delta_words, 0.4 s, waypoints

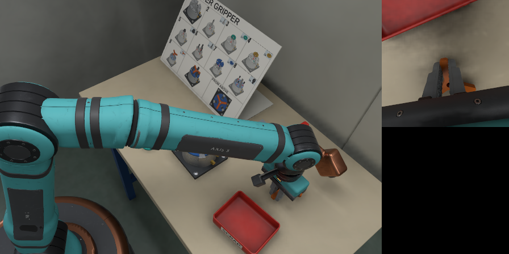R 237 821 411, 0 100 0, -59 0 81, 12. Camera 840, 0 79 62, 100 0 0

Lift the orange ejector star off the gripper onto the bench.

R down 6 away 1 tipaway 0 close 12
